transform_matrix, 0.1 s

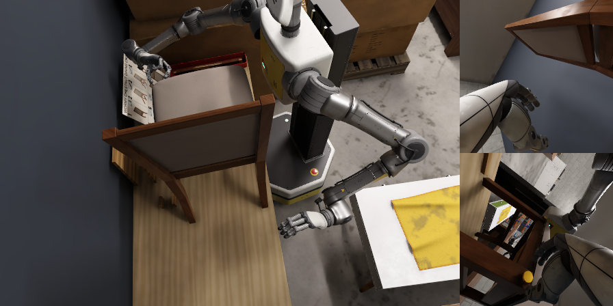R 560 -244 398, 17 99 0, -98 16 9, 50, tips 13 18 134, 26 84 135, 6 84 135, -11 44 71. L 313 578 345, 96 12 -27, -28 12 -95, 59, tips 12 -13 134, 25 -89 135, 6 -89 135, -11 -89 131. Base. Camera 486 807 1598, -7 -43 -90, -93 35 -10
right matrix: -0.084 -0.983 0.165 0.560 0.018 0.164 0.986 -0.244 -0.996 0.086 0.004 0.398; gripper: 0.050; thumb: 0.013 0.018 0.134; index: 0.026 0.084 0.135; middle: 0.006 0.084 0.135; ring: -0.011 0.044 0.071
left matrix: 0.086 -0.282 0.956 0.313 -0.985 0.121 0.125 0.578 -0.151 -0.952 -0.267 0.345; gripper: 0.059; thumb: 0.012 -0.013 0.134; index: 0.025 -0.089 0.135; middle: 0.006 -0.089 0.135; ring: -0.011 -0.089 0.131
base: 0.000 0.000 0.000

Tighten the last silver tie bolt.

right matrix: -0.085 -0.983 0.161 0.561 0.012 0.161 0.987 -0.243 -0.996 0.085 -0.002 0.397; thumb: 0.014 0.018 0.134; index: 0.026 0.083 0.135; middle: 0.006 0.085 0.135
left matrix: 0.086 -0.282 0.955 0.314 -0.985 0.121 0.124 0.578 -0.151 -0.952 -0.268 0.345; gripper: 0.060; thumb: 0.013 -0.013 0.134; ring: -0.011 -0.090 0.131
